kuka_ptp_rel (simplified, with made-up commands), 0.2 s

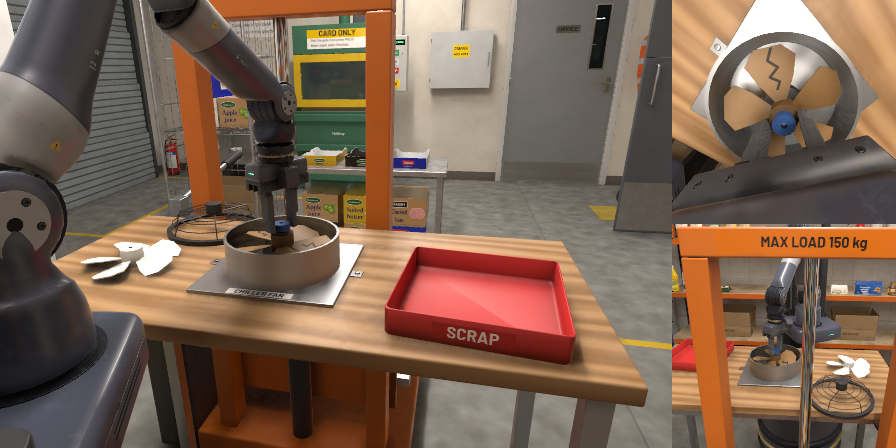R joints 44 38 88 0 52 104, 389 -316 94, 1 -1 -100, 54 -84 1, 41. Torso joints 545. Base. Camera -437 -262 373, 93 -18 -33, -20 -98 -2

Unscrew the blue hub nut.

PTP_REL {A1 -0.05, A2 0.05, A3 -0.05, A4 -0.11, A5 0.11, A6 0.61}
